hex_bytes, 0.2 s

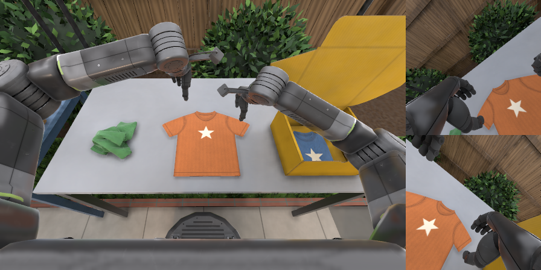R 138 443 413, 0 100 0, 0 0 100, 52, tips 15 13 124, 21 81 125, 4 81 125, -12 81 122, -28 83 109. L -57 367 440, 0 100 0, 1 0 -100, 52, tips 15 -13 124, 21 -80 126, 4 -80 125, -12 -81 122, -27 -83 109. Base. Head 0 54. Camera 631, 0 82 57, 100 0 0

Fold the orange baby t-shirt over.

8278CB8DB7F57FB84574280080080080080080080080080080080080080080080078178295B7F27F97C1763800800800800800800800800800800800800800800800800800800800800
